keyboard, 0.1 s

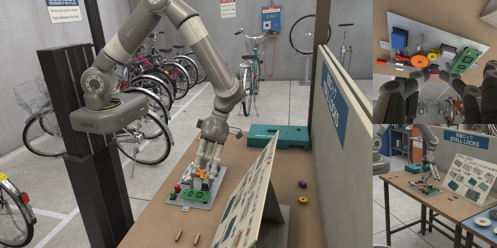R 10 506 862, -39 92 -4, -6 -7 -100, 16, tips 0 -21 176, 30 108 170, 0 18 178, -30 108 170. Base. Camera 599, -4 38 93, 99 10 0

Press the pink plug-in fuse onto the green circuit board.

> a7 f3 s24 e7 j1 x15
